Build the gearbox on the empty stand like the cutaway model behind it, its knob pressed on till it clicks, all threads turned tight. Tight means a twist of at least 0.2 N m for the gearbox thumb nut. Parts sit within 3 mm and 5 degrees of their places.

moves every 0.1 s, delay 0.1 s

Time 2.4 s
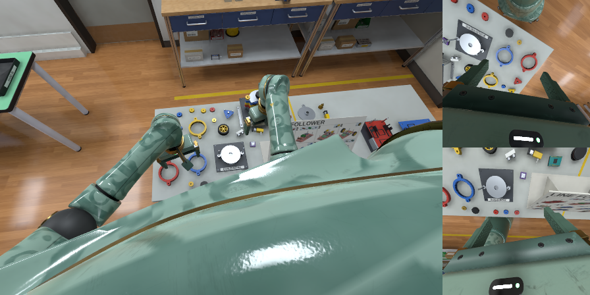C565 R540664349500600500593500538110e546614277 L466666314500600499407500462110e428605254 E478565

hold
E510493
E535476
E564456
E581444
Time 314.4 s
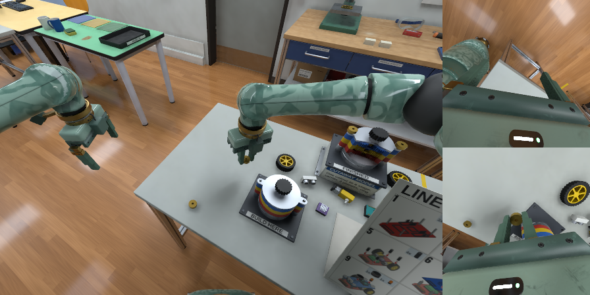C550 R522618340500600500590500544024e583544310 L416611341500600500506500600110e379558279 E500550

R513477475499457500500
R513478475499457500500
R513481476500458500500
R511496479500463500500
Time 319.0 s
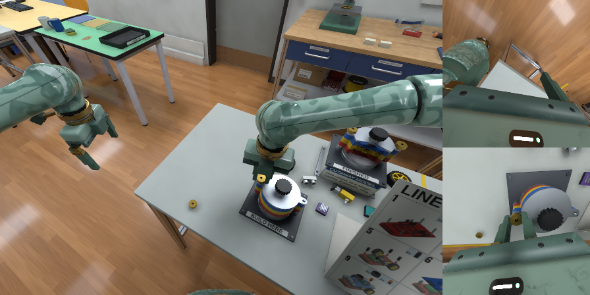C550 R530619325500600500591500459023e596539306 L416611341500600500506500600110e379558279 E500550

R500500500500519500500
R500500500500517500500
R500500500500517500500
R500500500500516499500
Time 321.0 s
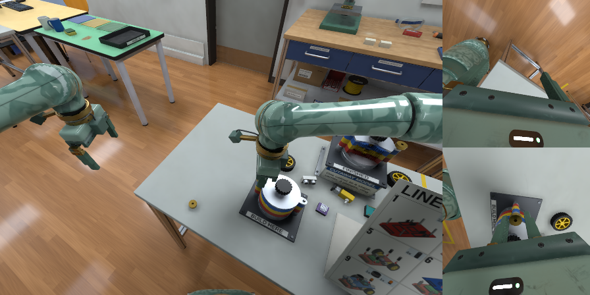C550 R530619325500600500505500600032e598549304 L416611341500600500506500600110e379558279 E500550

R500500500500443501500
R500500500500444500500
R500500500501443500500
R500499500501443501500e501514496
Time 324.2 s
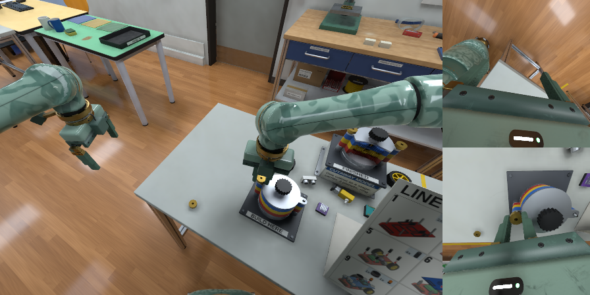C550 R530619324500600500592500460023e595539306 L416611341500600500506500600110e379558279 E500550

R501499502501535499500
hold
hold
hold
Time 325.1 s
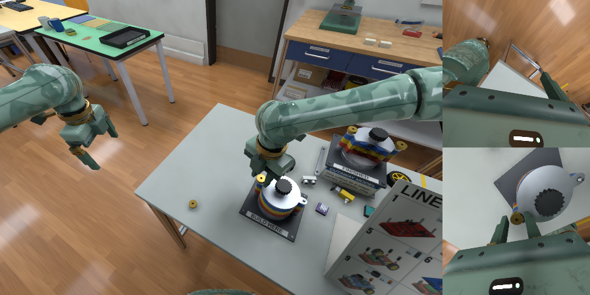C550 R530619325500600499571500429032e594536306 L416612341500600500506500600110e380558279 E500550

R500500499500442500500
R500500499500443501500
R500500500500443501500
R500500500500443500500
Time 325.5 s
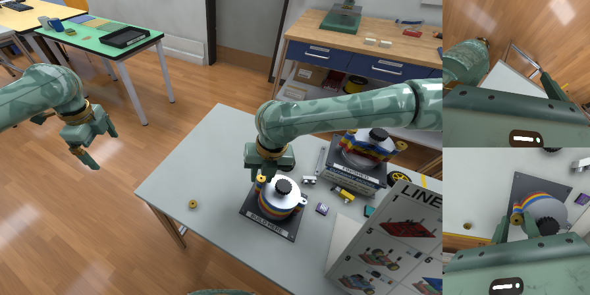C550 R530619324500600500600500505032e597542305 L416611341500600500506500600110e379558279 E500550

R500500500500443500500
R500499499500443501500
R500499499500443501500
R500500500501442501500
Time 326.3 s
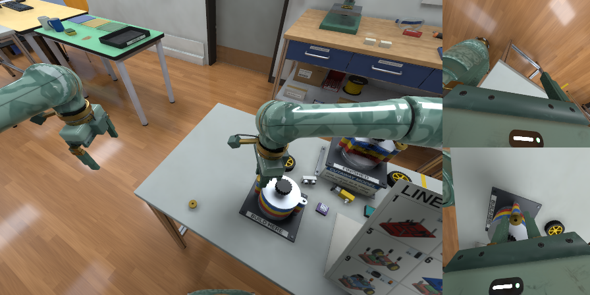C550 R530619325500600500484500599032e598551304 L416611341500600500506500600110e379558279 E500550

R500500499501443501500
R500500500500444501500
R500499500500443500500
R500499500501443500500
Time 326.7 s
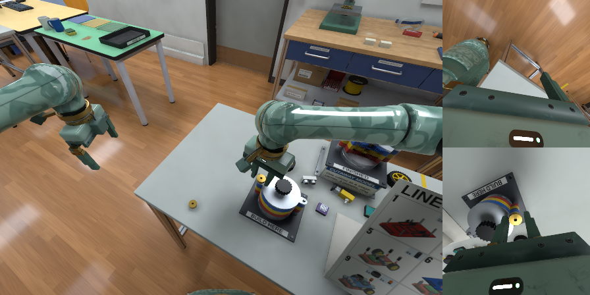C550 R530619324500600500416500554032e599555303 L416611341500600500506500600110e379558279 E500550

R500500499500443501500
R500500500500443501500
R500500500500447500500
R500499499501466500500
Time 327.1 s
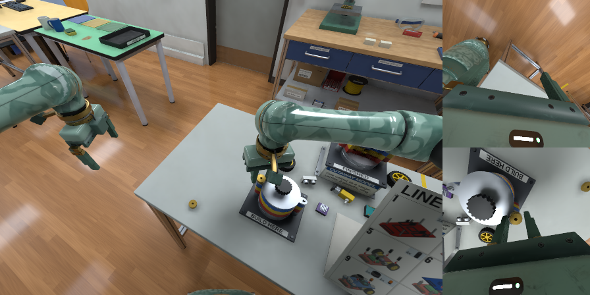C550 R530619325500600500403500474032e599559302 L416611341500600500506500600110e379558279 E500550

R500499499500491500488
R501500500500522500500
R500500500500545500500
R500500499500555500500
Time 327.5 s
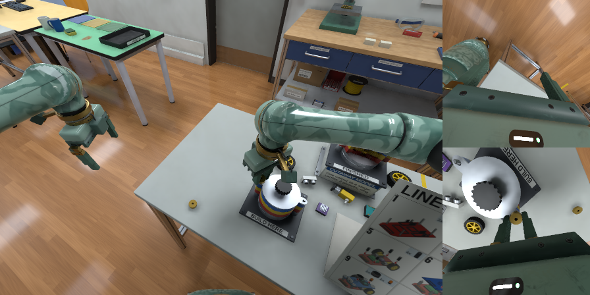C550 R530619325500600500409500458024e599560302 L416611341500600500506500600110e379558279 E500550

R500500499500557499496
R500500499500557499500
R499500499500557499500
R499500499500557500500
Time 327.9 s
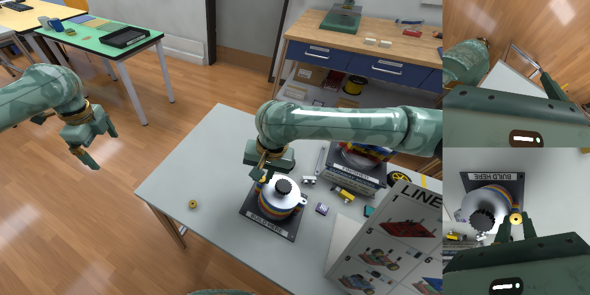C550 R530619325500600500408500538023e599555303 L416611341500600500506500600110e379558279 E500550

R499500499500557500500
R499500500499557500500
R498500500499557500500e498494502
R498500500500557500500
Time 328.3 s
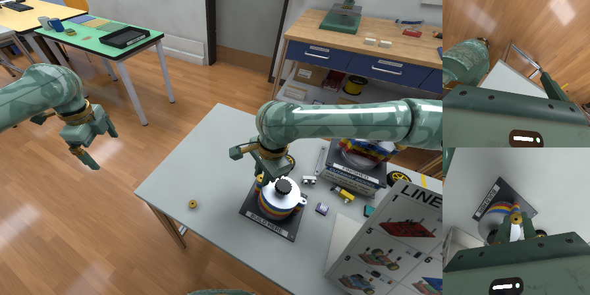C550 R530619324500600500467500594023e599551304 L416611341500600500506500600110e379558279 E500550

R498500500500558500500
R498500501500557500500
R498499501500557499500
R499499501500557499500
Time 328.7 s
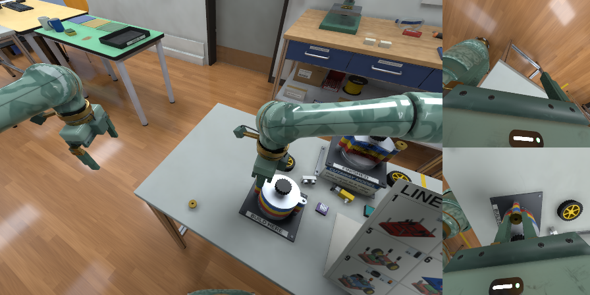C550 R530619324500600500549500587023e598547305 L416611341500600500506500600110e379558279 E500550

R499499502500557500500
R499499502501557500500
R499499502501558499500
R500499502500557499500
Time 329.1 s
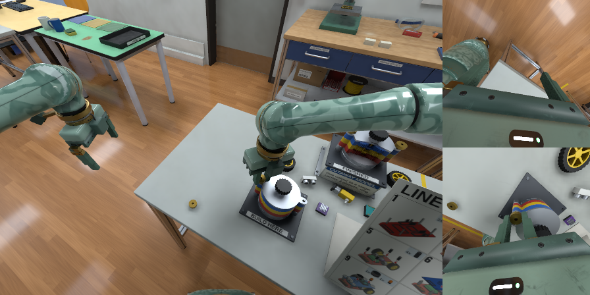C550 R530619324500600499598500522023e597543306 L416611341500600500506500600110e379558279 E500550

R500499502500557499500
R500499502501557499500
R501499502501553499500
R501499502501534499500
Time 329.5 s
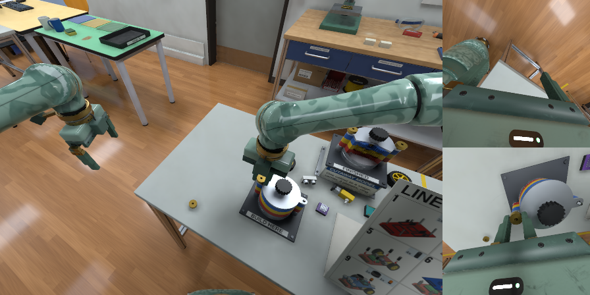C550 R530619324500600499582500443023e595538306 L416611341500600500506500600110e379558279 E500550

R501499502501513499500
hold
hold
hold
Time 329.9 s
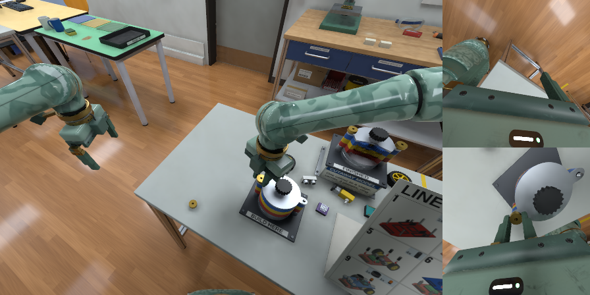C550 R530619324500600500560500420023e594536306 L416611341500600500506500600110e380558279 E500550

R501500501500496500510
R501500501500476500509
R501500501501455500500
R500500500501444500500
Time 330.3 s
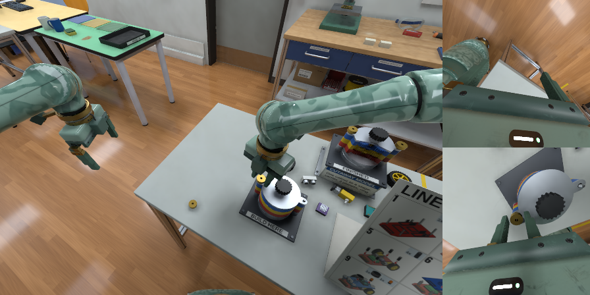C550 R530619324500600500577500436032e595537306 L416611341500600500506500600110e379558279 E500550

R500499500500442500500
R500499500500443501500
R500500500500443501500
R500500499500443500500
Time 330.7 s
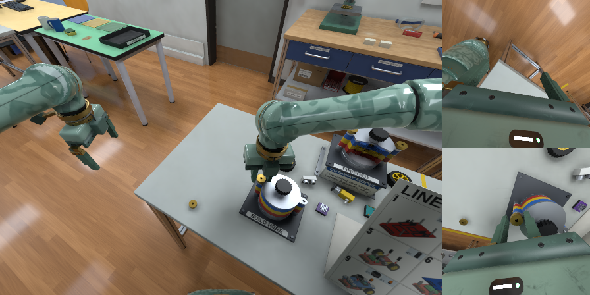C550 R530619325500600500599500515032e596541306 L416611341500600500506500600110e380558279 E500550

R500500499500443500500
R500499500500443501500
R500500500500443501500
R500500500501443501500
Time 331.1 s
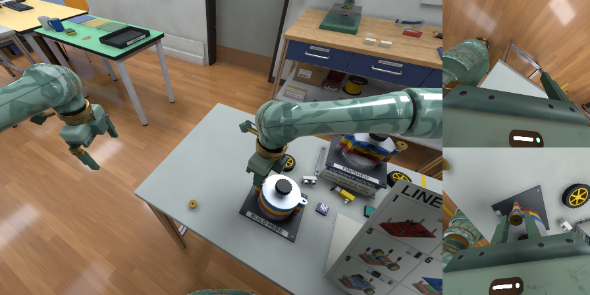C550 R530619325500600500555500583032e597546305 L416611341500600500506500600110e380558279 E500550

R500500499501443500500
R500499499500443500500
R500499500500443500500
R500500500500443501500
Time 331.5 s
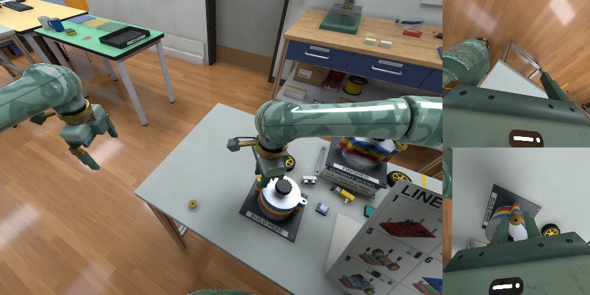C550 R530619324500600500474500597032e598550304 L416611341500600500506500600110e379558279 E500550

R500500500500443501500
R500500500501443501500
R500499500501444501500e501513497
R500499499500443500500
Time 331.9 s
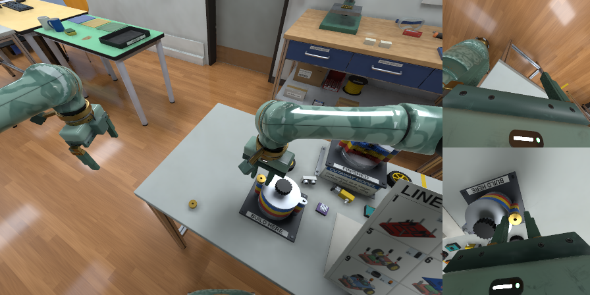C550 R530619325500600500416500554032e599554303 L416611341500600500506500600110e379558279 E500550

R500500499500443500500
R500500500501443501500
R500500499501447501500
R501499499500467500500
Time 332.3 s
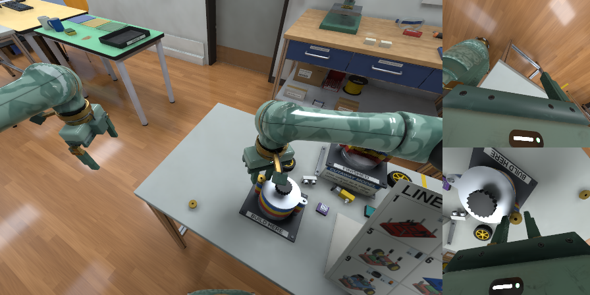C550 R530619324500600500407500464032e599559302 L416611341500600500506500600110e379558279 E500550

R500500500500491500487
R500500500500521500500
R500500500500545500500
R500499499500556499500
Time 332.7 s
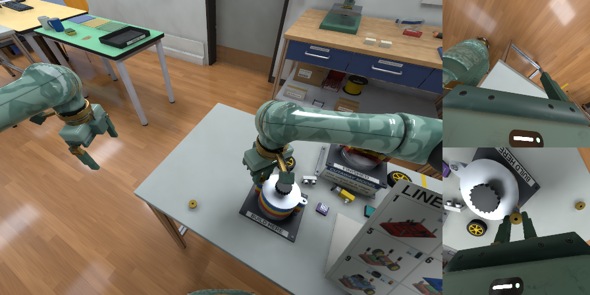C550 R530619324500600500406500466024e599560302 L416611341500600500506500600110e379558279 E500550

R500499499500558499500
R500499499500557500500
R499499499500557500500
R499499499500557500500
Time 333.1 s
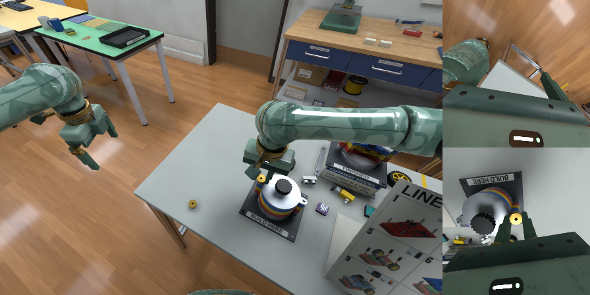C550 R530619324500600500412500548023e599555303 L416611341500600500506500600110e379558279 E500550

R499499499499557500500
R499499500499557500500
R498499500500557499500
R498499500500557499500
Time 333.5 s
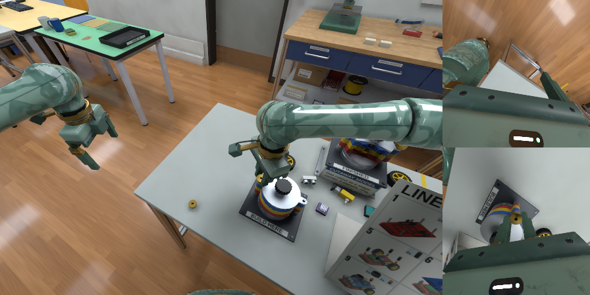C550 R530619324500600500477500597023e599551304 L416611341500600500506500600110e379558279 E500550

R498499500500558500500
R498499501500557500500
R498499501500556500500
R499499501500557500500
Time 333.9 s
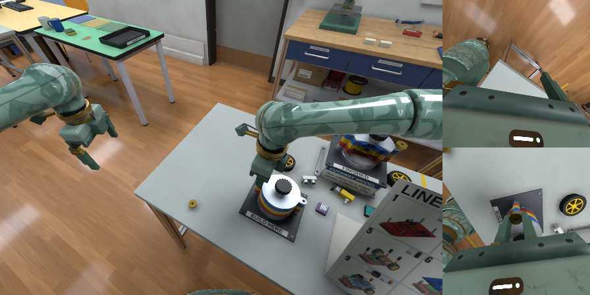C550 R530619324501600500557500582023e597546305 L416611341500600500506500600110e379558279 E500550

R499499502500557500500e498493501
R499499502500557500500
R499499502501558499500
R500499502501557499500
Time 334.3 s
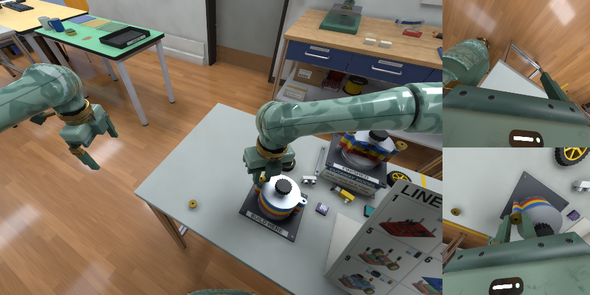C550 R530619324500600499599500513023e597543306 L416611341500600500506500600110e379558279 E500550

R500499502501558499500
R500499502501558499500
R501499502500554499500
R501499502500533499500
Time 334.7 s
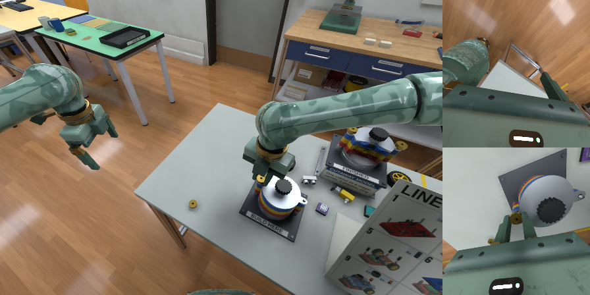C550 R530619324500600500575500434023e595538306 L416611341500600500506500600110e379558279 E500550

R501499502500513499500
hold
hold
hold
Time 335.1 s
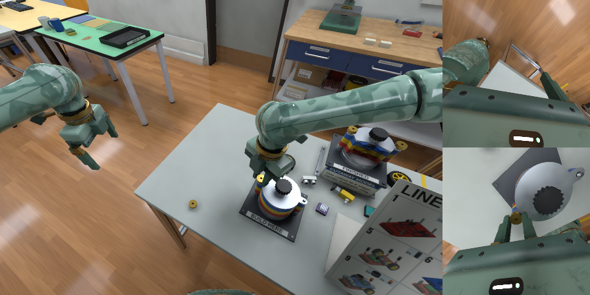C550 R530619324500600499560500420023e594536307 L416611341500600500506500600110e380558279 E500550

R501500501501495500510
R501500501501476500509
R501500500500455500500
R500499500500445500500
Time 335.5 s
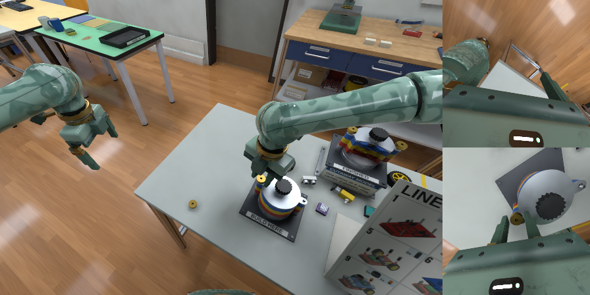C550 R530620324500600500577500436032e595537306 L416611341500600500506500600110e379558279 E500550

R500499500500442500500
R500500500500443501500
R500500499500443501500
R500500499501443501500
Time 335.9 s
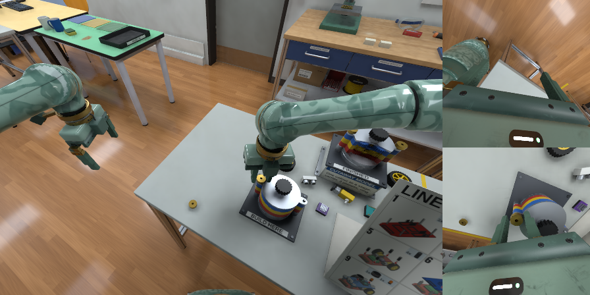C550 R530619325500600499599500514032e596542306 L416611341500600500506500600110e380558279 E500550

R500499499501442500500
R500499500500443500500
R500500500500443500500
R500500500500443501500
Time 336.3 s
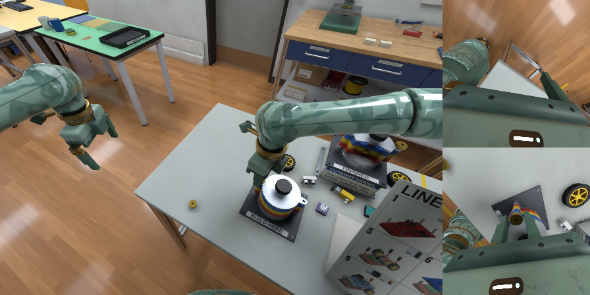C550 R530619324500600500555500583032e597546305 L416611341500600500506500600110e380558279 E500550

R500500500500442501500
R500500500501443500500
R500499500501443500500
R500499499500442500500
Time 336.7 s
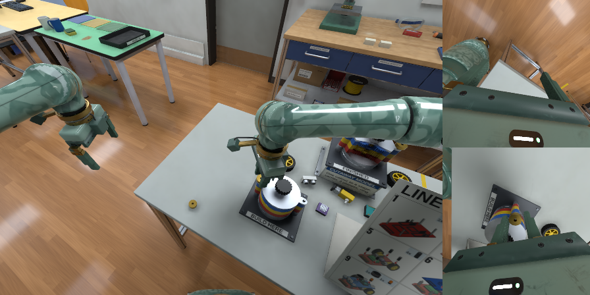C550 R530619325500600500474500597032e598550304 L416611341500600500506500600110e379558279 E500550

R500500499500443501500
R500500499500444501500
R500499500501443501500
R500500500500443500500
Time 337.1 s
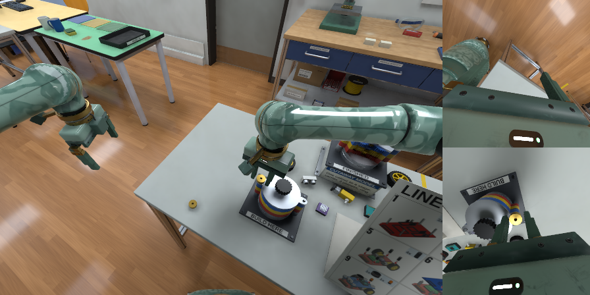C550 R530619324500600500411500545032e599554303 L416611341500600500506500600110e379558279 E500550

R500500500500443500500e500513497
R500499500500443501500
R500500499501446501500
R500500499501466500500
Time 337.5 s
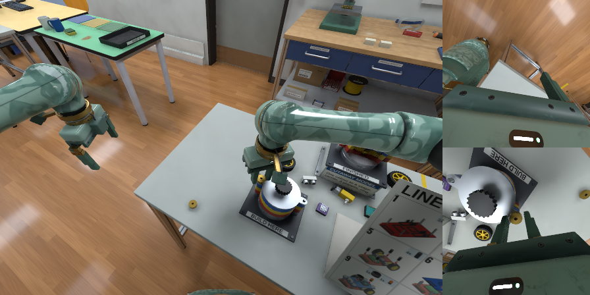C550 R530619325500600500406500465032e599559302 L416611341500600500506500600110e379558279 E500550

R500500499500491500487
R500499500500522500500
R500499500500545500500
R500499500500556500500
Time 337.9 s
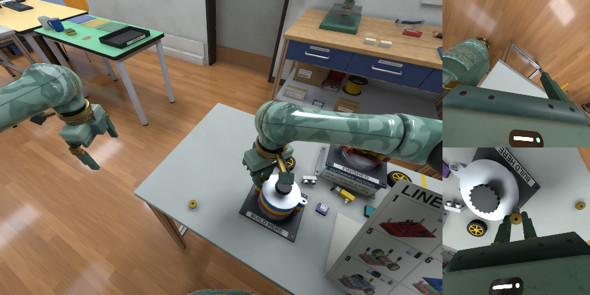C550 R530619324500600500406500467023e599560302 L416611341500600500506500600110e379558279 E500550

R500499500500557499500
R500499500500557499500
R500499500500557499500
R499499500500557500500
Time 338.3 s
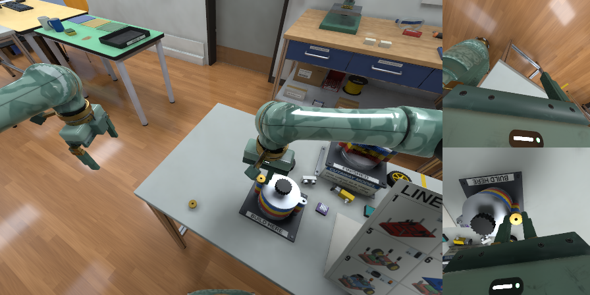C550 R530619324500600500412500548023e599556303 L416611341500600500506500600110e379558279 E500550

R499499500500557500500
R499499500499557500500
R499499500499557500500
R499499500500557499500
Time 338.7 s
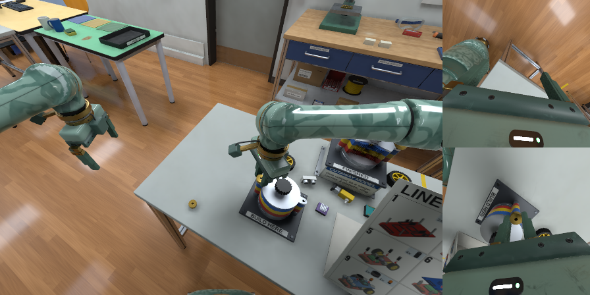C550 R530620324500600500477500597023e599552304 L416611341500600500506500600110e379558279 E500550

R499499500500558499500
R498499501500557500500
R499499501500558500500
R499499501500557500500
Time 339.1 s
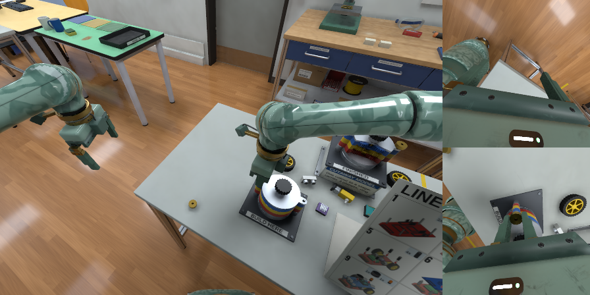C550 R530620324500600500557500582023e598547305 L416611341500600500506500600110e379558279 E500550

R499499501500557499500
R499499502500557499500
R499499502500558499500
R500499502501557499500
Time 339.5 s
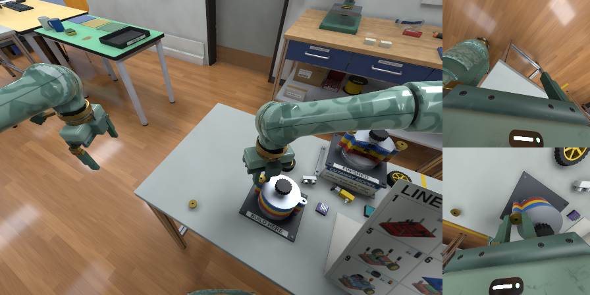C550 R530620324500600499599500512023e596542306 L416611341500600500506500600110e379558279 E500550

R500499502501557499500
R500499502501557499500
R501499502500553499500e497492501
R501499501500534499500
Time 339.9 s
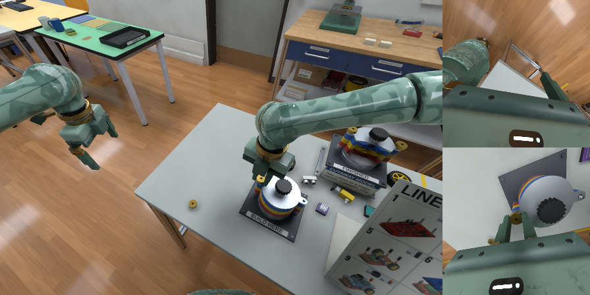C550 R530620324500600500576500435023e595538306 L416611341500600500506500600110e379558279 E500550

hold
R501499501
hold
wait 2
R501500501501496500510
